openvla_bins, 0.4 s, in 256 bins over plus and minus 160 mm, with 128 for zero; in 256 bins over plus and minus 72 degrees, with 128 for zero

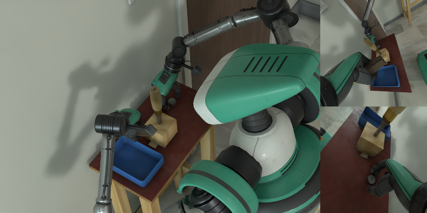R 39 -21 1905, 22 52 83, -73 65 -21, 39, tips 14 19 124, 24 73 125, 6 73 125, -10 41 66, -21 40 59. L -73 88 1567, 8 62 78, -23 77 -59, 0, tips 15 -41 123, 21 -52 124, 5 -47 123, -13 -47 122, -28 -54 108. Base. Camera 1493, -9 -62 -78

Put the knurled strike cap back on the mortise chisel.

128 128 128 128 128 128 61 128 137 128 127 120 128 129 120 128 128 128 128 128 128 128 128 128 128 128 128 128 0 128 128 128 128 128 128 128 128 128 128 128 128 129 129 128 128 128 128
